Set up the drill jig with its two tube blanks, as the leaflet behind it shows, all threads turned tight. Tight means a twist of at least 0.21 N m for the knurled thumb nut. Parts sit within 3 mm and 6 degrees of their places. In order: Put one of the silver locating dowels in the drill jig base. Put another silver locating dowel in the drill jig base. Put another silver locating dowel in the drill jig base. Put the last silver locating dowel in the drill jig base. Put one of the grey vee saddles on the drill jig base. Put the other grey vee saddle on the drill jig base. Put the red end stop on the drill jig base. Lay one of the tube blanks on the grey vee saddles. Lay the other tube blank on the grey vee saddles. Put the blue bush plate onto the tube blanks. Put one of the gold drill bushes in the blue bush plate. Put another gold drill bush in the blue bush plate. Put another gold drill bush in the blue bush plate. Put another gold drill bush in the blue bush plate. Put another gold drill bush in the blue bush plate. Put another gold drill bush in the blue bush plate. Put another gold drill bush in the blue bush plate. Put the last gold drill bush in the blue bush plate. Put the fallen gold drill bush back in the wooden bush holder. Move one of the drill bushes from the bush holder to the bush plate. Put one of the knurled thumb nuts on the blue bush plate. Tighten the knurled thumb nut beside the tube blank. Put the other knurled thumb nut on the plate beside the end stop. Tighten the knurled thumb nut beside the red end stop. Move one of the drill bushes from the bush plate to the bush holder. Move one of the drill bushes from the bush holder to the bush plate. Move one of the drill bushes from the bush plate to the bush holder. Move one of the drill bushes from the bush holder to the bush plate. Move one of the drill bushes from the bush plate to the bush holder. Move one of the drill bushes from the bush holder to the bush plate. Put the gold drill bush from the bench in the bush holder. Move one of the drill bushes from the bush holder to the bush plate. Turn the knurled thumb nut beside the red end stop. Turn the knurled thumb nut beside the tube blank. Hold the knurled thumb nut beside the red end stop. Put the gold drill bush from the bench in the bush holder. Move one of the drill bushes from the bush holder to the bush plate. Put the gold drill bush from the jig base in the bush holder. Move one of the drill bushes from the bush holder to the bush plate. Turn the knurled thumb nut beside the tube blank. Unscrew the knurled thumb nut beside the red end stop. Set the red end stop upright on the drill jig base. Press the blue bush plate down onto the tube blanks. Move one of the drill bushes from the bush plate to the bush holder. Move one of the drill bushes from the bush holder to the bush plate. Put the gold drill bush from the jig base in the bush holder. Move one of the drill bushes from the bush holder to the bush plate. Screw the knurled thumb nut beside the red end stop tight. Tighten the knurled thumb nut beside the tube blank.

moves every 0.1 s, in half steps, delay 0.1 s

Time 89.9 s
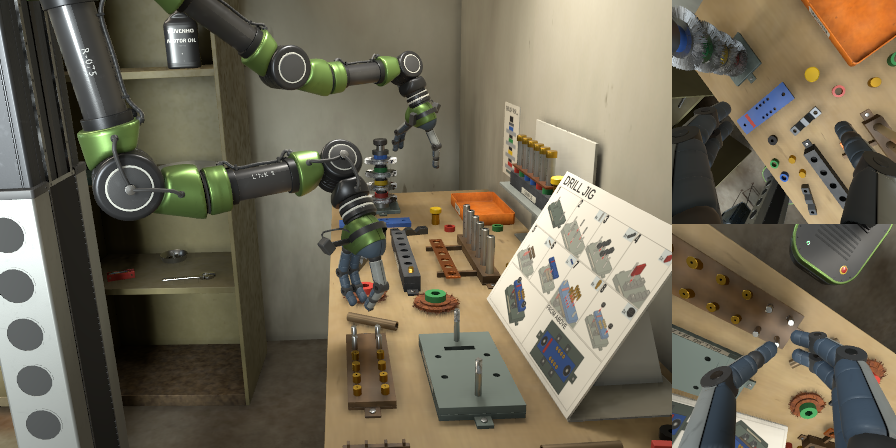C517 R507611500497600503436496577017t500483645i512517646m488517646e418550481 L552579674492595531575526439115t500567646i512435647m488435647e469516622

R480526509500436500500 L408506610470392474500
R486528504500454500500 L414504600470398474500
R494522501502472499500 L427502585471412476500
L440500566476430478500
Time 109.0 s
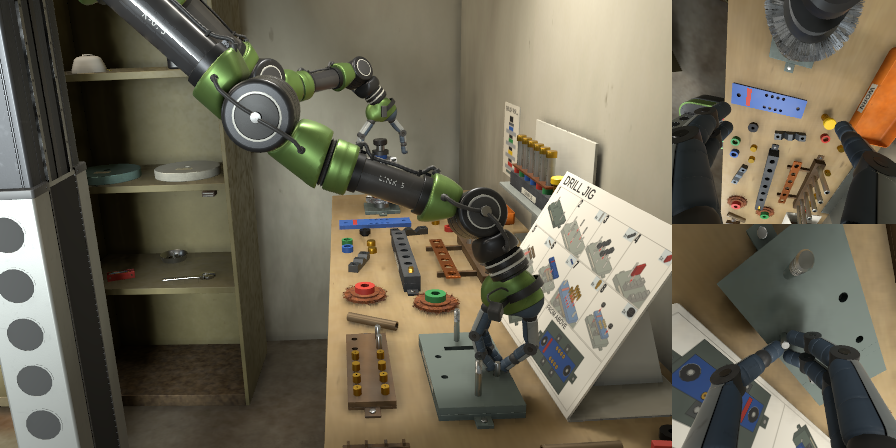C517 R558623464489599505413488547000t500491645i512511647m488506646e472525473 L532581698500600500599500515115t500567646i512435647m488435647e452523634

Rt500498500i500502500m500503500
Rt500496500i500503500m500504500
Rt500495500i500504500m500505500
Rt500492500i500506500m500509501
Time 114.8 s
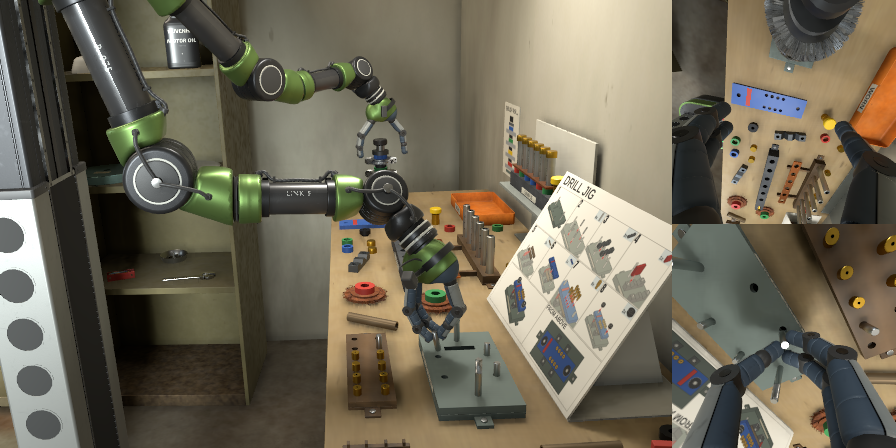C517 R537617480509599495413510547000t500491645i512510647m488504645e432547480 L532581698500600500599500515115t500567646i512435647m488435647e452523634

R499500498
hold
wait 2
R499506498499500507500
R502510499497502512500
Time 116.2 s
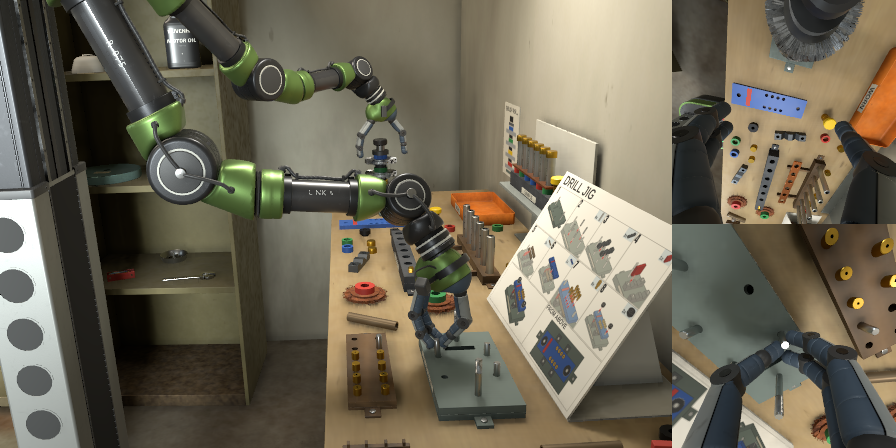C517 R538621480493600499412494548000t500491645i512510647m488504645e442544480 L532581698500600500599500515115t500567646i512435647m488435647e452523634

R499498498502500504500
Rt500504499i500490496
hold
hold
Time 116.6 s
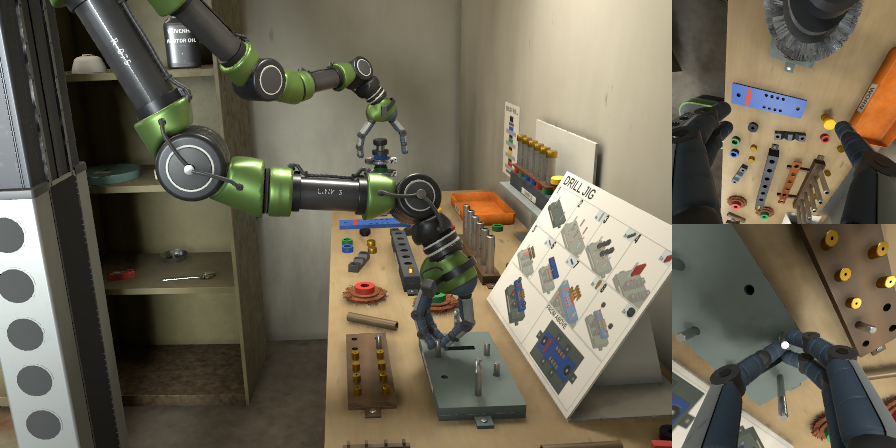C517 R538621480489599501413490548000t500491645i512510647m488504645e444543480 L532581698500600500599500515115t500567646i512435647m488435647e452523634

R499508498
R499514498
hold
R496508497
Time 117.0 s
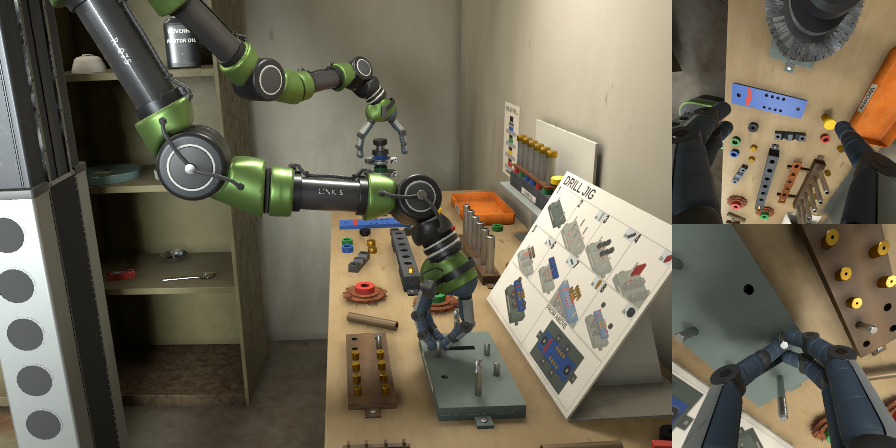C517 R538621480489599501413490548000t500491646i512510647m488504645e445543480 L532581698500600500599500515115t500567646i512435647m488435647e452523634

hold
R496500497
hold
hold
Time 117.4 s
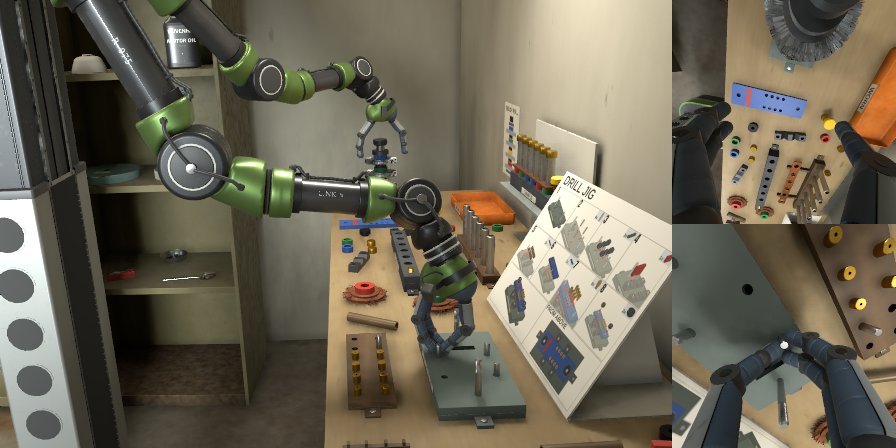C517 R538623480489599501413490548000t500491646i512510647m488504645e445543480 L532581698500600500599500515115t500567646i512435647m488435647e452523634

Rt500503499i500495498
Rt500500499i500499500
Rt500498500i500502500m500502500
Rt500497500i500503500m500503500
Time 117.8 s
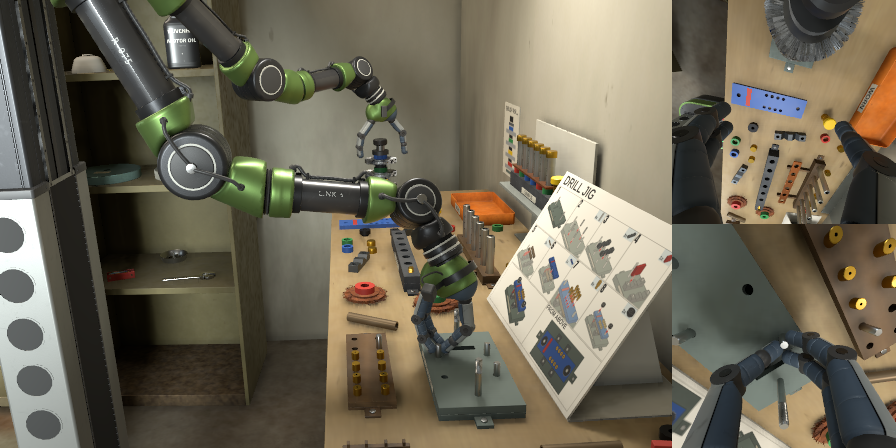C517 R538623480489599501413490548000t500490646i512510647m488504645e445543480 L532581698500600500599500515115t500567646i512435647m488435647e452523634

Rt500496500i500504499m500505500
Rt500493500i500507499m500509501
Rt500493500m500510502
Rt500496500i500503500
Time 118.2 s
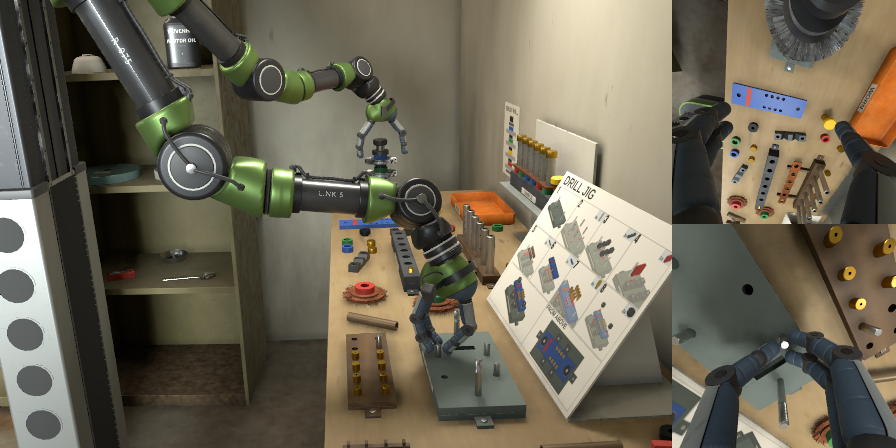C517 R538622480489599501413490548010t500485646i512515647m488509645e445543480 L532581698500600500599500515115t500567646i512435647m488435647e452523634

Rm500505501
hold
hold
Rm500501500
R497486499
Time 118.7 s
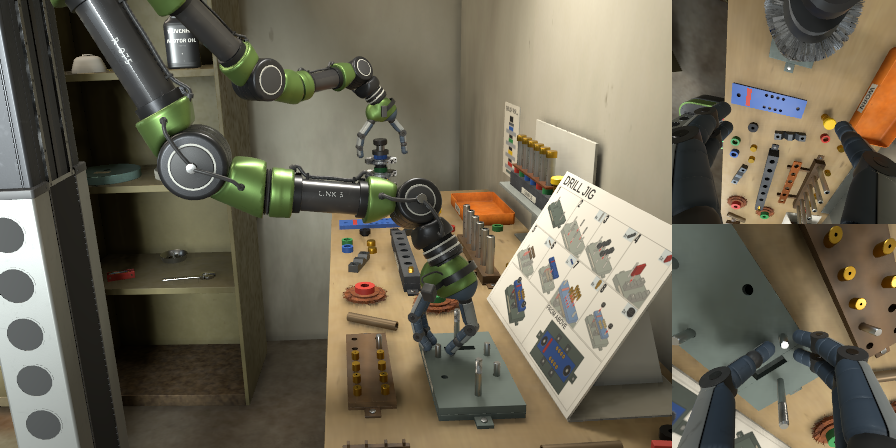C517 R538622480489599501413490548019t500481646i512518647m488517647e445543480 L532581698500600500599500515115t500567646i512435647m488435647e452523634

R494466501
R475448512501500497500
R441444530502500495500
R408456548503500492500
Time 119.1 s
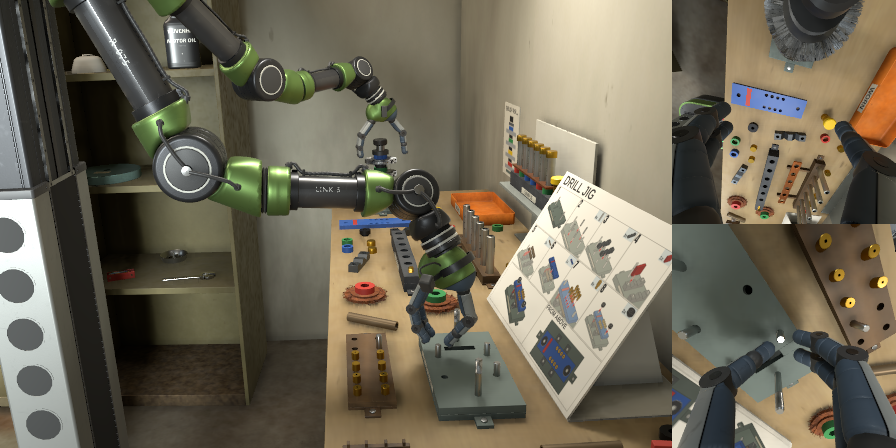C517 R537618481490599501413490548019t500481646i512518647m488518647e443544480 L532581698500600500599500515115t500567646i512435647m488435647e452523634

R382480560503500492500
R384506559503500492500
R401534549501500493500
R432550534
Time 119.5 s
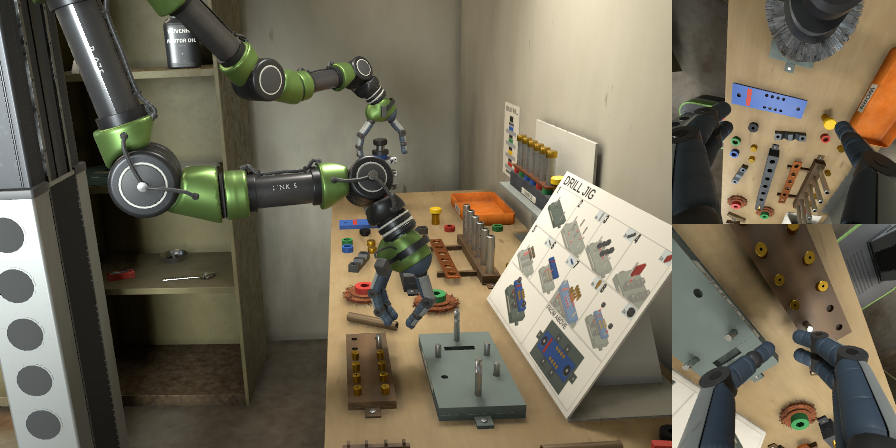C517 R521615490494600502412494548019t500481646i512518647m488518647e426549480 L532581698500600500599500515115t500567646i512435647m488435647e452523634

R462556518
R483546506
R494528501
hold
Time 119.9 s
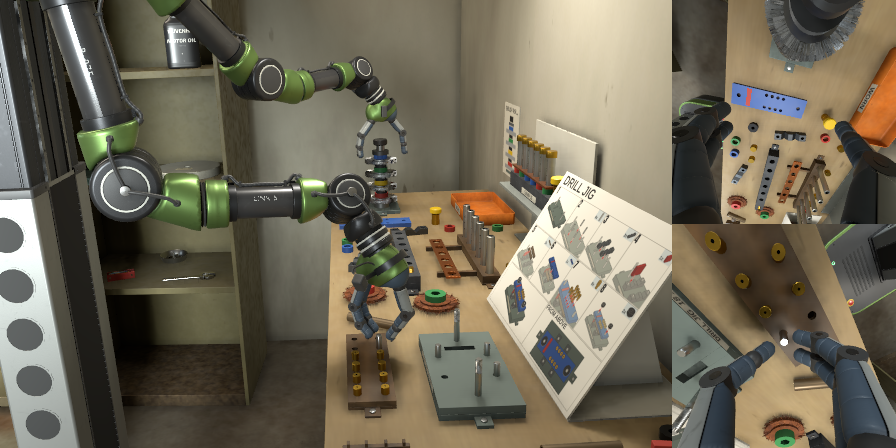C517 R515623493496600502412495548019t500481646i512518647m488518647e419550479 L532581698500600500599500515115t500567646i512435647m488435647e453522634

hold
hold
hold
hold
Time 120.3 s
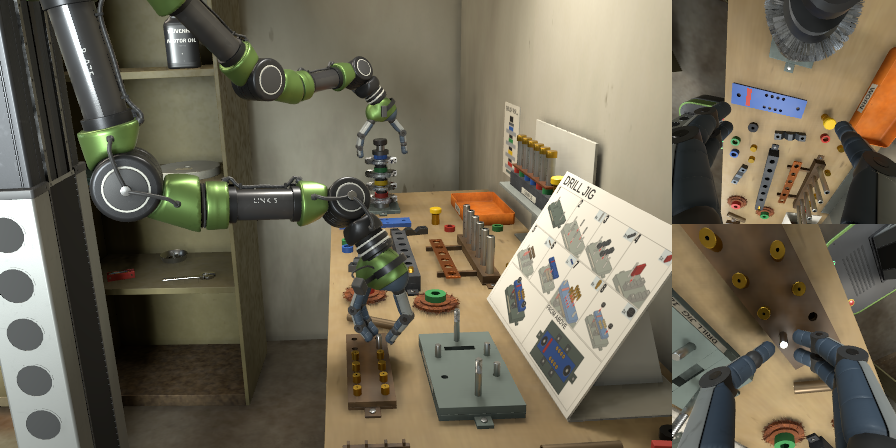C517 R515623493496600502412495548019t500481646i512518647m488518647e419550479 L532581698500600500599500515115t500567646i512435647m488435647e452523634

Rt500506500i500495500m500495500
hold
Rt500506500i500495500m500495500
Rt500506500i500495500m500495500
Rt500506500i500495500m500495500
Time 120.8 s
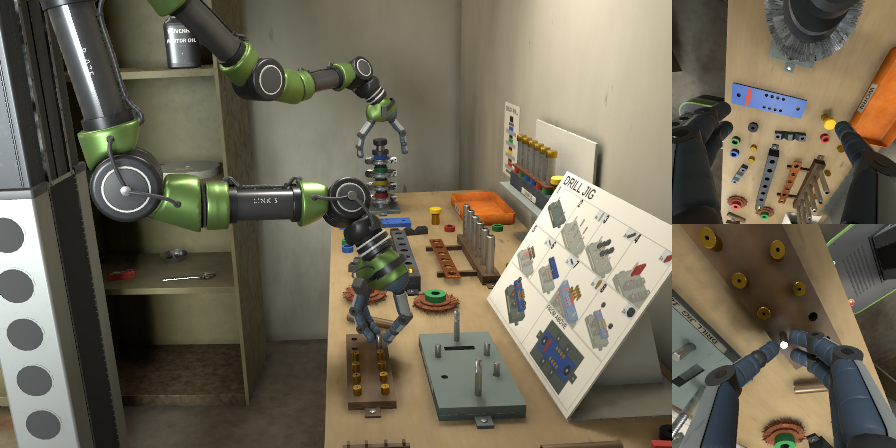C517 R515624493496600502412495548009t500487646i512514647m488513647e419550479 L532581698500600500599500515115t500567646i512435647m488435647e453523634

Rt500506500i500494500m500495500
Rt500500499i500499499m500495500
Rm500495500
Rt500506498i500495498m500499499
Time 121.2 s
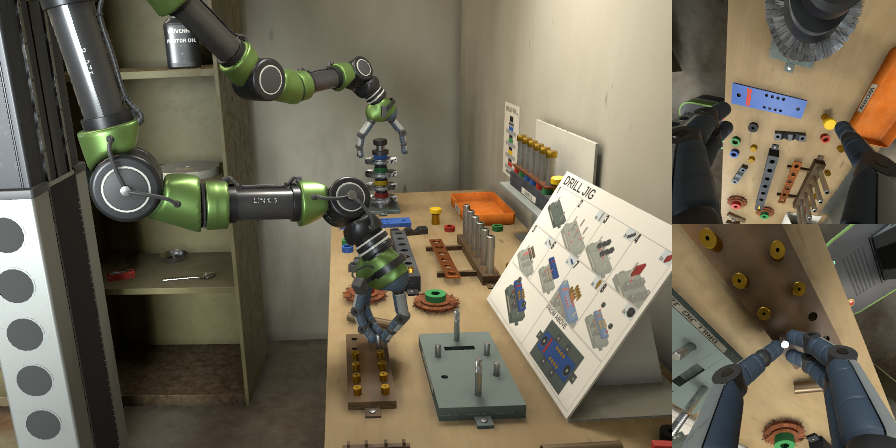C517 R515623493496600502412495548002t500491646i512511648m488508647e419550479 L532581698500600500599500515115t500567646i512435647m488435647e453523634

Rt500510497i500492498m500498498
R499488498m500498498
R498468496t500507497i500491497
R509450482498500496500t500505498i500490496
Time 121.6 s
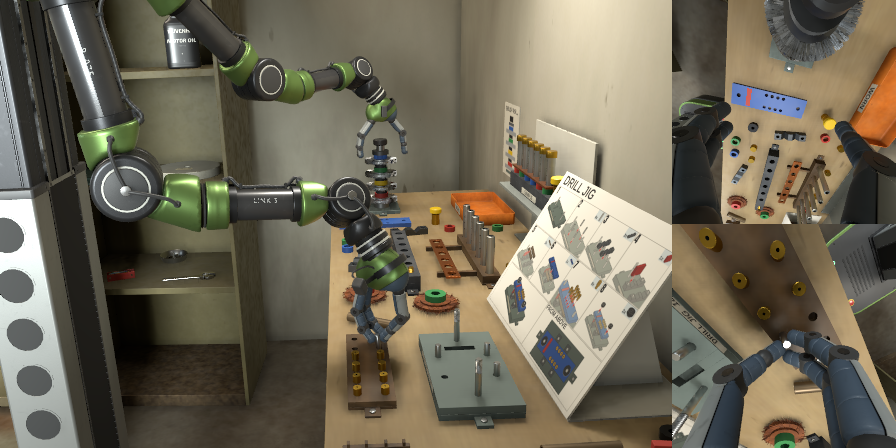C517 R515623493496600502412495548000t500493645i512512648m488505645e419550479 L532581698500600500599500515115t500567646i512435647m488435647e453523634

R529438458497500493500
R550444432495500489500
R568456410494500487500
R578474397493500486500
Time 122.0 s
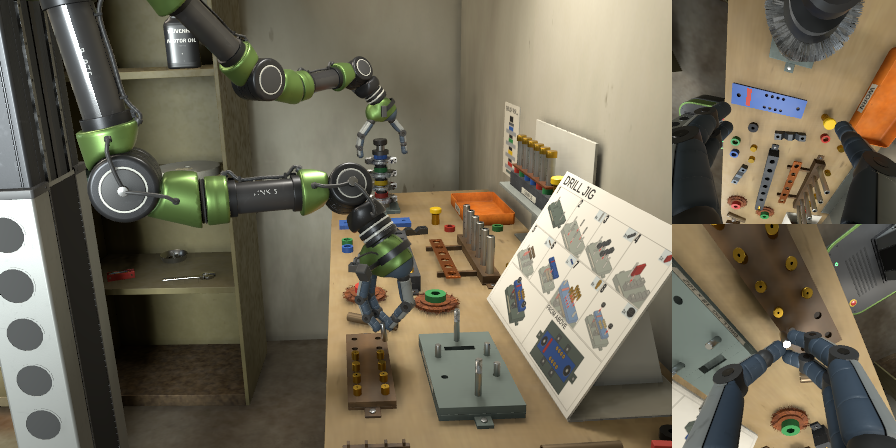C517 R518616489498600501412498548000t500493645i512512648m488505645e419550479 L532581698500600500599500515115t500567646i512435647m488435647e453523634

R578490393493500486500
R573502401494500487500
R561514414493500490500
R546522434494500492500
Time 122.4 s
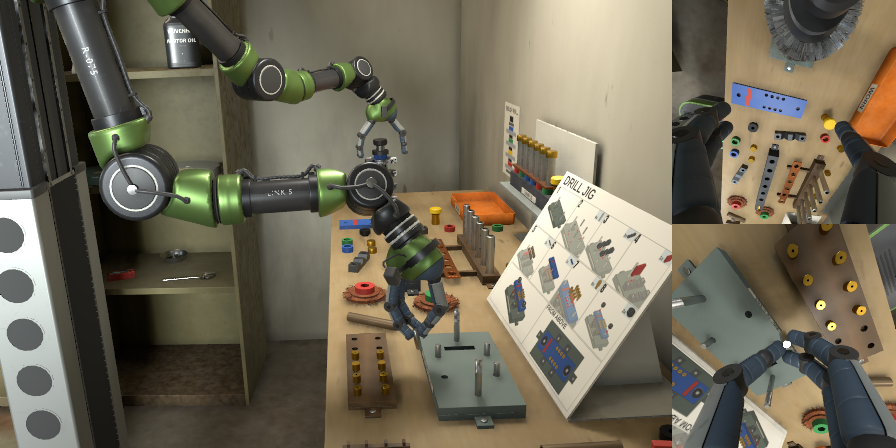C517 R530613473505600498412506548000t500493645i512512648m488505645e425549478 L532581698500600500599500515115t500567646i512435647m488435647e453523634

R528530456495500494500
R515528475497500495500
hold
hold
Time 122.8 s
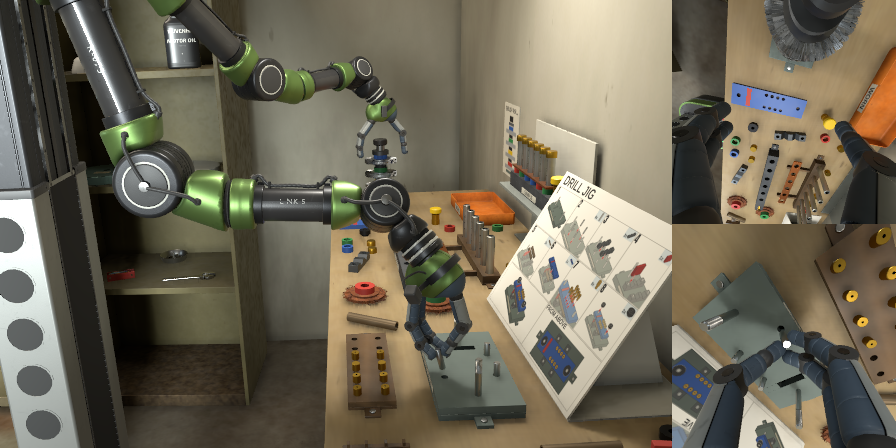C517 R536617465509600495413510548000t500493645i512512648m488504645e430548476 L532581698500600500599500515115t500567646i512435647m488435647e452523634

R499502498
hold
hold
hold
hold
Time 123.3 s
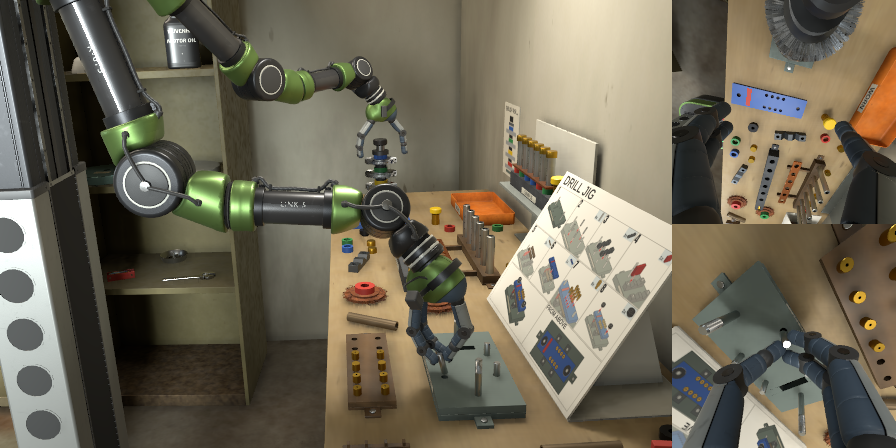C517 R537618464510599495413511548000t500493645i512512648m488504645e431548476 L532581698500600500599500515115t500567646i512435647m488435647e452523634

R501500497497500508500
R505502497495500513500
R507506497495500513500
R504510498
R499510498
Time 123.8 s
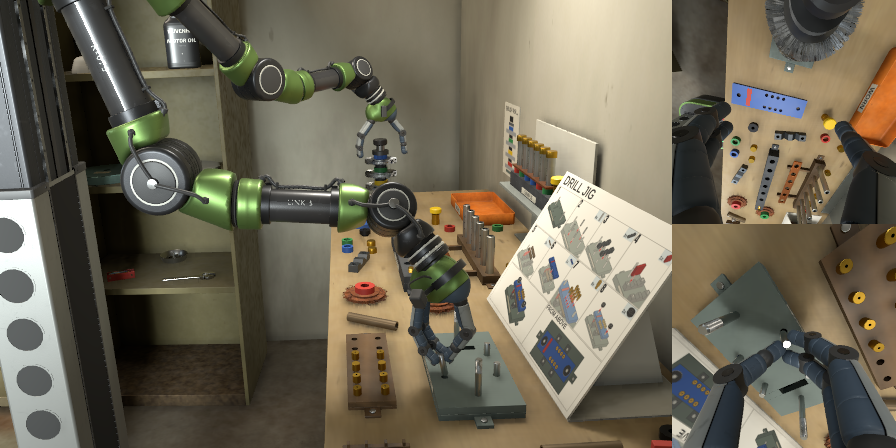C517 R537619464505600493412507547000t500493645i512512648m488504645e434547476 L532581698500600500599500515115t500567646i512435647m488435647e452523634

R496506500502502504500
R498502496505500511500
R502504495510500517500
R507502492513500523500
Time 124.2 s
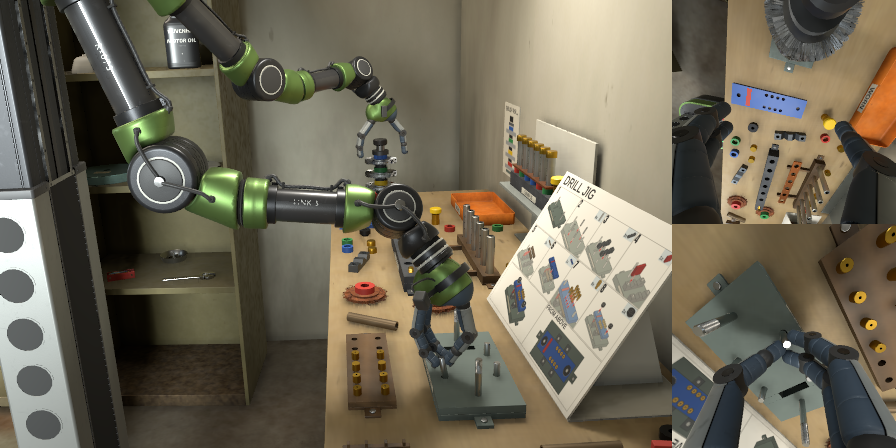C517 R537620464502600493412505548000t500493645i512512648m488504645e436546476 L532581698500600500599500515115t500567646i512435647m488435647e452523634

R508504494513500523500
hold
hold
hold
